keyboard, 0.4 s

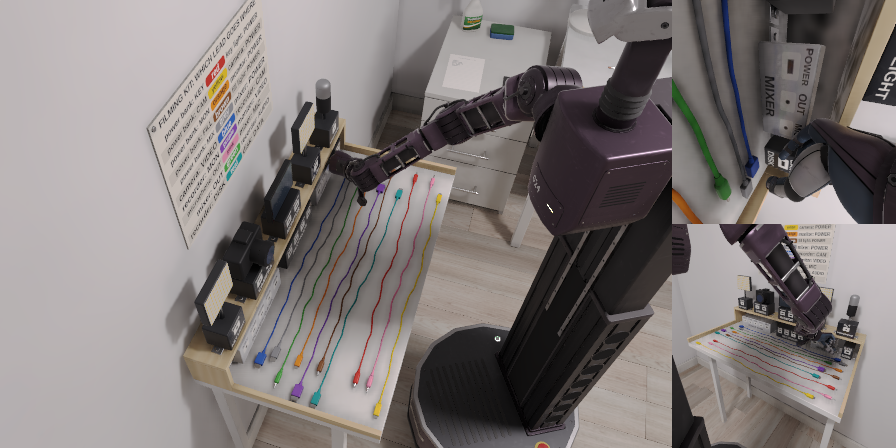R 25 1217 1182, 27 60 75, -95 4 31, 14, tips 13 20 104, 13 58 106, 5 36 62, -8 34 55, -18 33 50. Base. Camera 2048, 0 78 62, 100 0 0

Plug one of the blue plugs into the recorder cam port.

> d4 f33 w19 q2
